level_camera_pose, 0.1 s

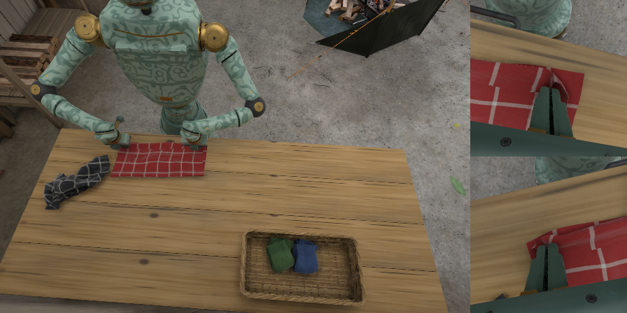R -513 1104 655, 1 97 24, 100 0 -5, 2. L -166 1101 647, 0 98 19, 100 1 -6, 2. Base. Camera 1900, 1 88 48, 100 -1 0
R372776414501597524600500495002 L458775412500598519600501494002 B500500500

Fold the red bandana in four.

R372775414501597524600500495000 L458775411500598519600501494000
